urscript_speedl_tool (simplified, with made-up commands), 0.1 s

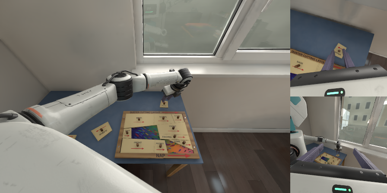R 435 64 -89, -47 13 87, 88 8 46, 128. L 144 519 477, -15 94 30, 90 0 44, 32. Base. Head 26 46. Camera 587, 0 72 70, 100 0 0

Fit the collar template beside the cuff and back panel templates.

right: speedl(in_tool([0.000, 0.000, 0.000, 0.00, 0.00, 0.00]), a=5)
right: rq_move(0)
left: speedl(in_tool([0.012, 0.007, 0.042, 0.03, 0.02, -0.12]), a=5)
left: rq_move(191)
set_base([0.000, 0.000, 0.00])
set_head([0.00, 0.00])
